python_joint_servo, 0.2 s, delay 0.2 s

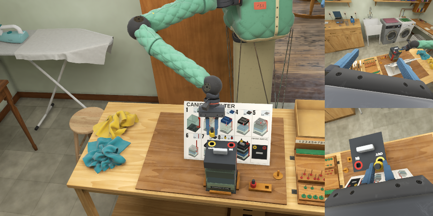R joints 97 61 -110 104 -117 61 66, 855 -419 272, 47 -10 -87, -22 -97 -1, 24. L joints 67 39 -26 132 -118 90 26, 665 132 705, 75 -51 -43, -61 -78 -14, 110. Torso joints 810. Base. Camera 1973 -525 1394, -76 -6 -64, 4 99 -14
right.servo_j([1.693, 1.057, -1.917, 1.813, -2.049, 1.063, 1.153])
right.gripper.move(0.024)
left.servo_j([1.164, 0.675, -0.448, 2.312, -2.068, 1.566, 0.451])
left.gripper.move(0.110)
torso.move(0.810)
base.move(0.000, 0.000, 0.000)

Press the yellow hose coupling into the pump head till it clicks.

right.servo_j([1.702, 1.055, -1.953, 1.813, -2.061, 1.038, 1.170])
right.gripper.move(0.000)
left.servo_j([1.171, 0.673, -0.449, 2.311, -2.065, 1.571, 0.453])
torso.move(0.807)
base.move(0.000, 0.000, -0.001)
